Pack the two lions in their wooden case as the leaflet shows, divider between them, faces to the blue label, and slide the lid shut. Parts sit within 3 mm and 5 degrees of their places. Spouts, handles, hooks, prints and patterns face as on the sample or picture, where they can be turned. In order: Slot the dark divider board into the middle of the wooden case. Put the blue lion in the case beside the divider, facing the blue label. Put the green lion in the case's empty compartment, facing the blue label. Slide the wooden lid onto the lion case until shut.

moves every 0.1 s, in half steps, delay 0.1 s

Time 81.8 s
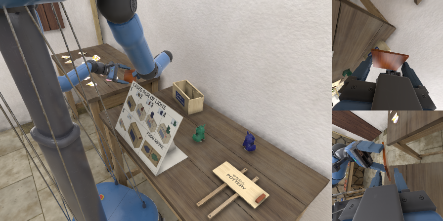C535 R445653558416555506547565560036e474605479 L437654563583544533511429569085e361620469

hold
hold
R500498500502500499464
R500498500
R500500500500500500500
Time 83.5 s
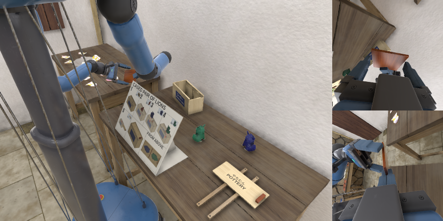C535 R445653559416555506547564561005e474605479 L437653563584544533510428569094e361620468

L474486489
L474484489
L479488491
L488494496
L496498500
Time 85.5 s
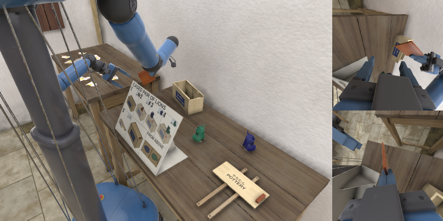C535 R474650557447584492535531588005e480599486 L435653542573566518560426529072e356619460

R560490500511474474500 L506506465519524520500
R560490500511476474500 L505506468518524519500
R560488500511476474500 L503504471516522518500
R560488500509474475500 L503502480510514513500
R560490500509474475500 L504502488505508507500
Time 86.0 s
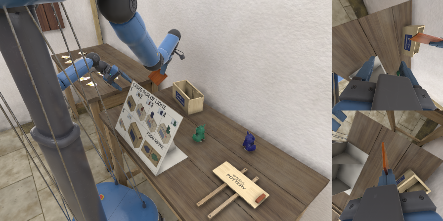C535 R492647557473596492516513598005e482597487 L437655533562577515578437500072e352618461

R561490502509476475500 L502502495503504503500
R563490501509476475500
R562490499509474475500
R560492500509474475500
R560494500509476475500
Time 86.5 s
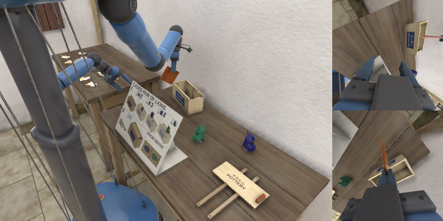C535 R508644557496600496496504600005e482598486 L437656532560578515579439497072e352618461

R560498500509476475500
R560506500509474473500
R560510500509474473500
R555516498508476477500
R547520499507478480500
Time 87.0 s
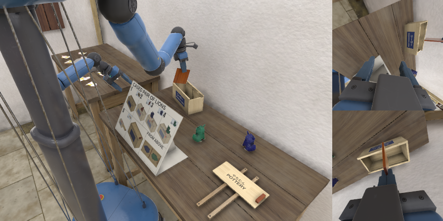C535 R524645557520598506472500596005e483602481 L437656532561578515579439497072e352618461

R533518498505484485500
R521510498503492490500
R508504499500496496500
hold
R500500500
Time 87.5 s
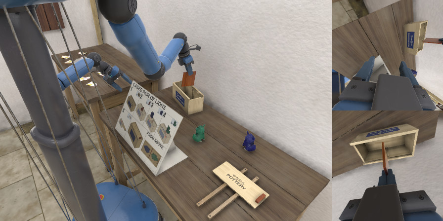C535 R533649557530594513460500592005e482604477 L437656532561578515579439497072e352618461

hold
hold
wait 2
R498508501
R496518501502502499500
R496520501
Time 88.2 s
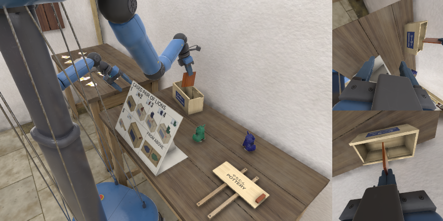C535 R533650557530594513460500592005e483604477 L437656532561578515579439497072e352618461

R500516500
R502510499
R502506499501500497500
R499506498503500492500
R495506498504500490500
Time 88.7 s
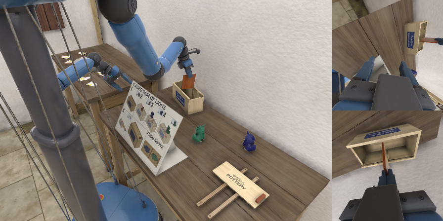C535 R532654557533593514461500592005e481606476 L437656532561578515579439497072e352618461

R495504498503500492500
hold
hold
hold
R500500500499500498500
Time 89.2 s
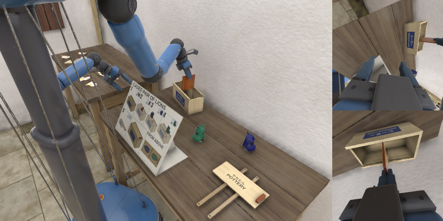C535 R532655557536592516461500592005e480607474 L437656532561578515579439497072e352618461

R498502501501500497500
R497502499501500497500
R499504498501500497500
R499504498500500496500
R497506499500500496500
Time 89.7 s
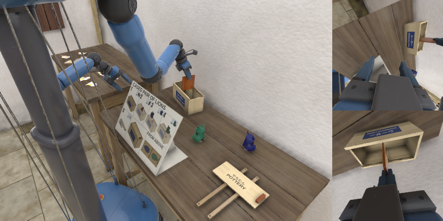C535 R532656557538591516461500592005e479607474 L437656532561578515579439497072e352618461

R497510499503500497500
R497516499501500497500
R497520499501500497500
R498526501
R499542498
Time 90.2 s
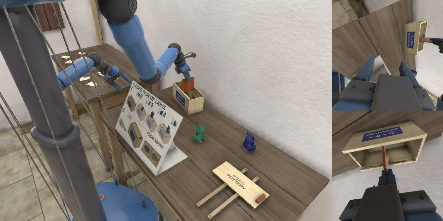C535 R531660557541590517461500592005e478608472 L437656532561578515579439497072e352618461

R499554498
R500560500
R498560501
R498552501
R500540500
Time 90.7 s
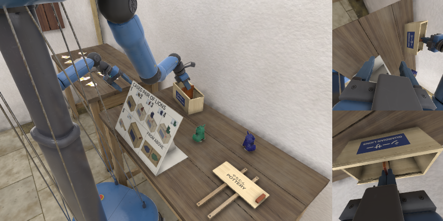C535 R531676557541590517461500592005e478607474 L437656532561578515579439497072e352618461

R499528498
R499518498
hold
hold
R500500500500500500517
hold
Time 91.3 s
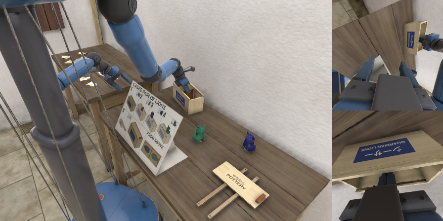C535 R531681557541590517461500592005e479607475 L437656532561578515579439497072e352618461

hold
hold
hold
hold
R500498500
R500486500
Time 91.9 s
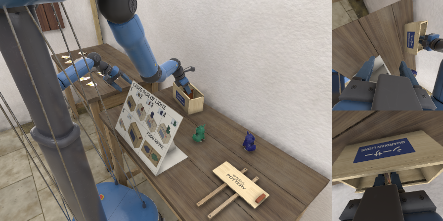C535 R531681557541590517461500592022e479607475 L437656532561578515579439497072e352618461

R499472498
R499448498
R502432495500504500540
R511442485501518502540
R523462471502532506540
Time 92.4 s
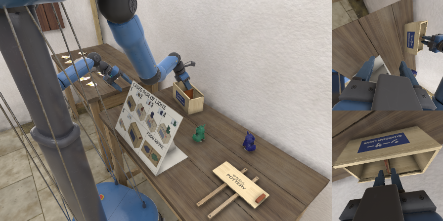C535 R531670556541589517462500592022e478608472 L437656532561578515579439497072e352618461

R533476459502536506540
R540484450501536504500
R544490442501538504500
R548492436503538503500
R549494433503536503500
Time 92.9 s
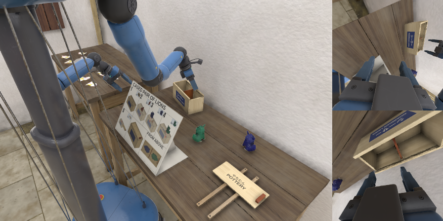C535 R540663545541591506494497600071e481609470 L437656532561578515579439497072e352618461

R550496431503536503500
R551500428502536506500
R552500426502536506500
R552500426503538503500
R552500426503538503500
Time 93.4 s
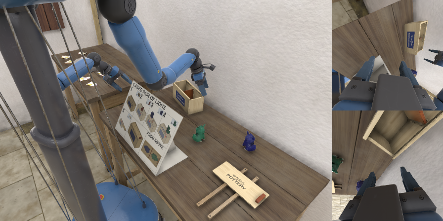C535 R554663525537593495528494596071e485610464 L437656532561578515579439497072e352618461

R552500424503536503500
R553498423503536503500
R551500422503536503500
R551500422503536503500
R551500422503536503500
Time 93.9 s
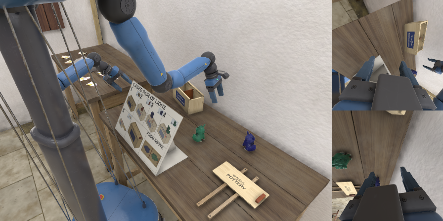C535 R569663504531594487560492580071e492610458 L437656532561578515579439497072e352618461

R550498420503536501500
R547500419503536501500
R548498421503536503500
R548496421505536502500
R547498419505538502500
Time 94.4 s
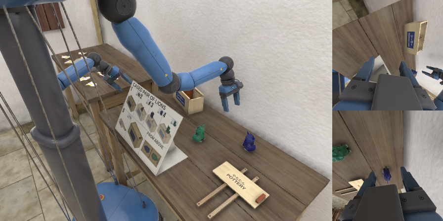C535 R582663482522596481584491554071e500608453 L437656532561578515579439497072e352618461

R547498419503538503500
R546496420503536503500
R541496425504532500500
R536496434504528500500
R524496452503522501500
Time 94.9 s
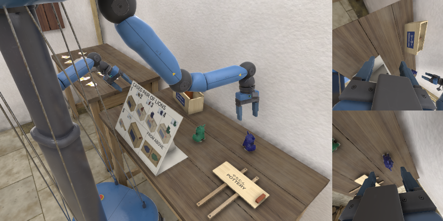C535 R595662460513597479597492522071e512603447 L437656532561578515579439497072e352618461

R514496471502514499500
R506498487
hold
hold
hold
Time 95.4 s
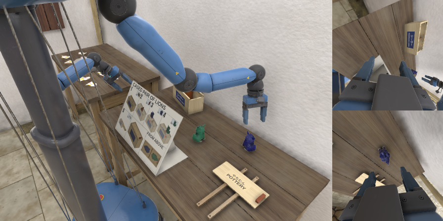C535 R599662453511597480599491511071e515601444 L437656532561578515579439497072e352618461

R500500500
R500510500e500510500 L500508500e500510500
R500526500e500526500 L500526500e500526500
R500540500e500538500 L500540500e500538500
R500546500e502540499 L500546500e500542500
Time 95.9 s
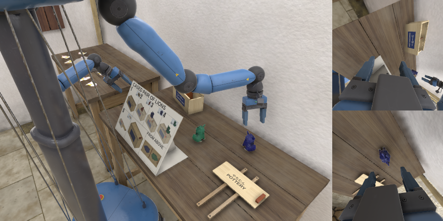C535 R599665453511597480599491511071e515604445 L437658532561578515579439497072e352621461

R500546500e502540499 L500546500e500540500
R500538500e500540500 L500540500e500540500
R500524500e500538500 L499524498e501538502
L499508498
hold
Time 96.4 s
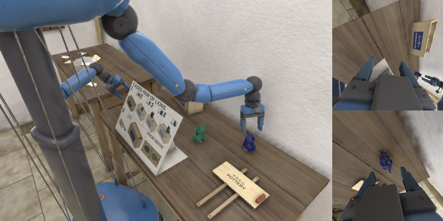C535 R599676453511597479599491511071e515616444 L437670531561578515579439497072e352633461

hold
hold
hold
R500514500
R502530499500502500500
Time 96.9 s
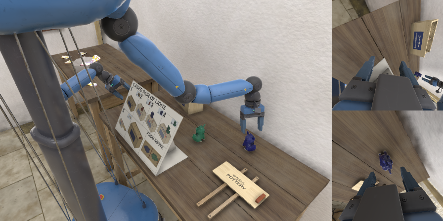C535 R599676453511597480599491511071e515615444 L437669531561578515579439497072e352632461

R502550499
R502562499
R500554500
R501534502
R500516500
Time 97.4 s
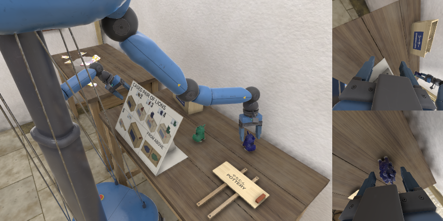C535 R599690453510597479599492510071e518613445 L437669531561578515579439497072e352632461

R500504500
hold
R498500501500500500460
R498500501500500500460
R500500500500500500460
hold
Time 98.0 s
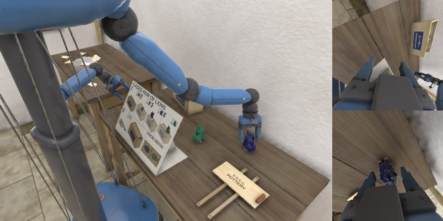C535 R599691453510597479599491510068e518613445 L437669531561578515579439497072e352632461

R500498500500500500460
R499498498500500500460
R500498500500500500490
R500498500500500500490
R500498500500500500490
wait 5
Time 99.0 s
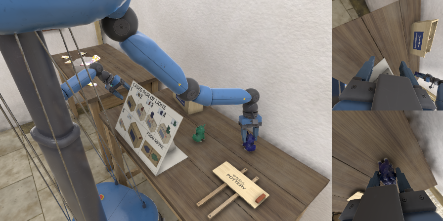C535 R599691453510597479599492510046e519613445 L437669531561578515579439497072e352632461

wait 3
R497484499
R498472501500502500500
R497466503500510500500
R494464507500520500500
R491466514500528500500
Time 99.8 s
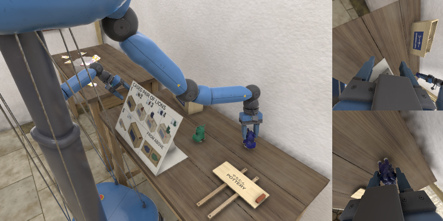C535 R599686453509597479600492505046e517614445 L437669531561578515579439497072e352632461

R487472520500534500500
R484476526500536500500
R482478531500536500500
R479478534500538500500
R476478537500538500500
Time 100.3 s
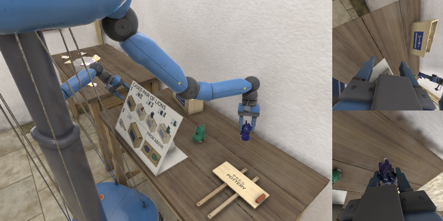C535 R594678461501597477594491468046e518612449 L437669531561578515579439497072e352632461

R475478540501536502500
R476478542501536502500
R475478544500536500500
R471480546500536500500
R471480546500536500500
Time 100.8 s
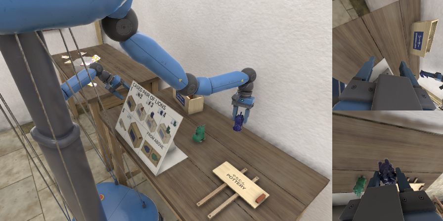C535 R587673473493597479578492438046e517611454 L437669531561578515579439497072e352632461

R471480546500536500500
R470480549503538501500
R472482550503538501500
R472482550500536500500
R472482550500536500500
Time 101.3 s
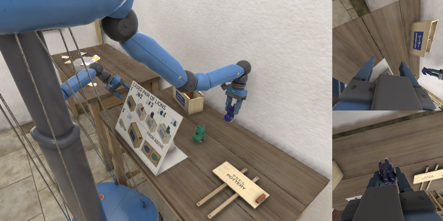C535 R580669485487598483554493416046e517610458 L437669531561578515579439497072e352632461

R470482550501536502500
R470482550500536500500
R470484550502536499500
R471484552502538499500
R471484552503538501500
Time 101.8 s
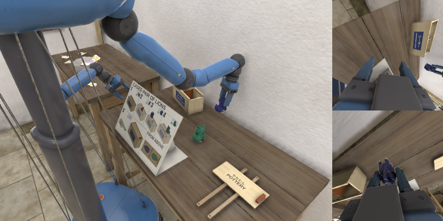C535 R571664501481598490519493402046e514609464 L437669531561578515579439497072e352632461

R471482552503536501500
R469482553504536500500
R469480553504536500500
R467480552503536501500
R467478552503538501500
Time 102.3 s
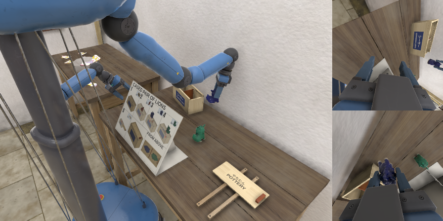C535 R564660514479598499488496401046e512609467 L437669531561578515579439497072e352632461

R465478553501538502500
R463478553501536502500
R464480555499536503500
R462482556497536503500
R463486558497536503500
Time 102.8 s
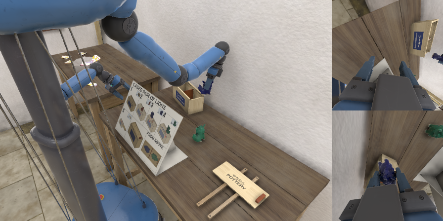C535 R554655529479597506454495411046e508610472 L437669531561578515579439497072e352632461

R462490556498536501500
R462492556498538501500
R460494557498538501500
R459496553499536503500
R459498553501536502500
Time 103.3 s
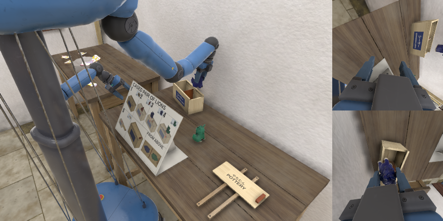C535 R543653545480597511426492433046e504608478 L437669531561578515579439497072e352632461

R458500551500536500500
R457502549500536500500
R456506547500538500500
R456508546501538502500
R459510542501534502500
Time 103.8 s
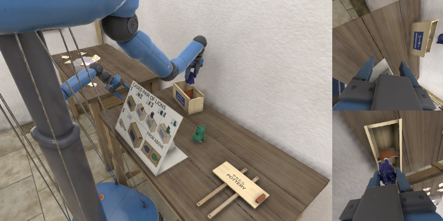C535 R531655559485597517408492462046e497609483 L437669531561578515579439497072e352632461

R465510536500530500500
R475506525500522500500
R484504513500512500500
R491500506
R498498501
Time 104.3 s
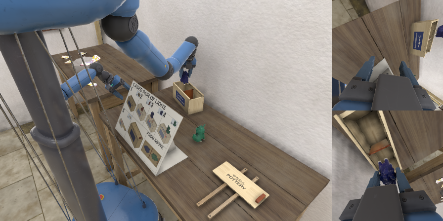C535 R524657566488597519402492482046e492609485 L437669532561578515579439497072e352632461

hold
hold
hold
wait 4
R500508500503502501500
R502520499503504501500
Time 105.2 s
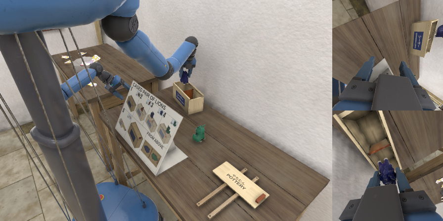C535 R524657566488597520402492482046e492609485 L437669531561578515579439497072e352632461

R501540497
R501556497500502500500
R499566498
R500570500
R500570500
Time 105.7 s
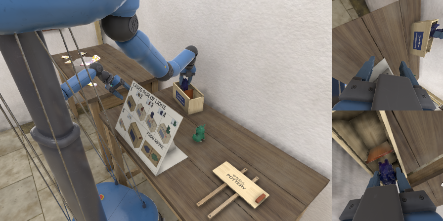C535 R524672566488597520402491484046e492610484 L437669531561578515579439497072e352632461

R500566500
R500554500
R500538500
R499522498
R499512498
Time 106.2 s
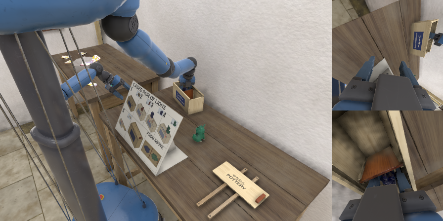C535 R525688566488597520402491484046e494606487 L437669532561578515579439497072e352632461

R500504500
hold
hold
R500500500
R499504503500498500510
R499502503500498500504
